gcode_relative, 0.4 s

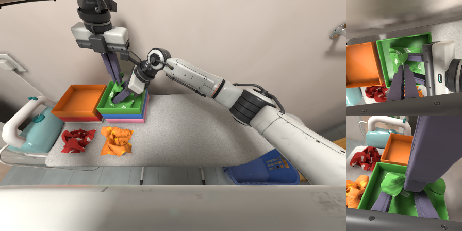R 498 242 981, 0 77 -63, 100 0 0, 44. L 505 212 1063, 0 11 -99, 0 -99 -11, 3. Base. Head 0 55. Camera 142 0 1343, 57 0 -82, 0 -100 0

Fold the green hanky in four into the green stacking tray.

T2 G91 G1 X-0.2 Y-3.3 Z-2.3 A0.7 B0.0 C0.0 S0.0
